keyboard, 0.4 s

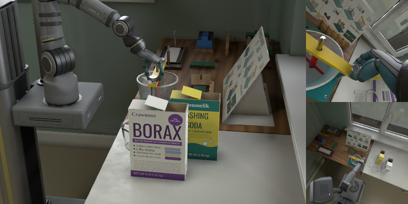R -8 644 1596, -1 100 1, 95 1 -32, 21, tips 12 22 104, 18 56 105, 4 56 105. Base. Camera 821, -1 42 91, 100 1 0

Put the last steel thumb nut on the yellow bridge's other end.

> d1 f1 s2 e42 x15 middle 0 -1 -1
